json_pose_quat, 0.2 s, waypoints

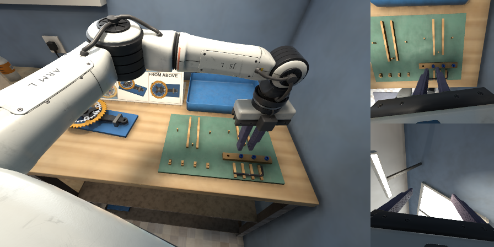R 384 -16 1883, 63 71 32, 44 2 -90, 128. L 471 -35 949, 0 0 -100, 39 -92 0, 23. Base. Head 22 48. Camera 143 30 1359, 62 26 -74, 38 -92 0
{"right": {"position": [0.384, -0.016, 1.883], "rotation": [0.704, -0.570, 0.118, -0.407], "gripper": 0.128}, "left": {"position": [0.471, -0.035, 0.949], "rotation": [0.001, -0.979, -0.201, -0.001], "gripper": 0.023}, "base": [0.000, 0.000, 0.000], "head": [0.391, 0.836]}

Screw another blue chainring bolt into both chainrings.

{"right": {"position": [0.385, -0.015, 1.883], "rotation": [0.704, -0.570, 0.117, -0.407]}, "left": {"position": [0.472, -0.038, 0.930], "rotation": [-0.002, -0.974, -0.227, -0.006]}}
